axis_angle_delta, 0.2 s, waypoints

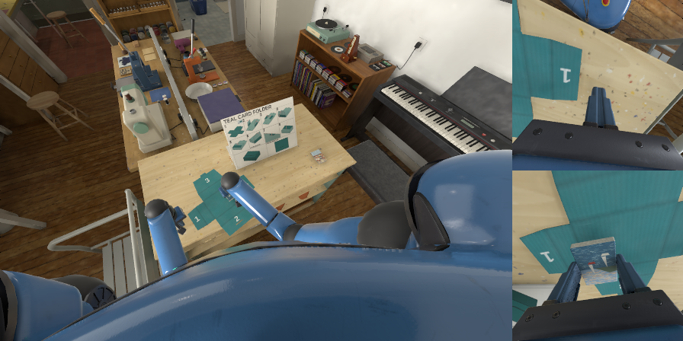R 463 47 62, 25 12 -96, -46 89 -1, 59. L 352 293 51, 0 -1 -100, -45 89 -1, 0. Base. Camera 95 -14 876, 49 -11 -87, -21 -98 0

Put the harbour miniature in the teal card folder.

right position: -0.4 1.1 -2.1; rotation: 0.33 0.38 -0.87 0.8; gripper: 4.9
left position: -0.6 0.6 -0.5; rotation: 0.52 -0.03 0.85 0.7
base: 0.1 0.0 0.0
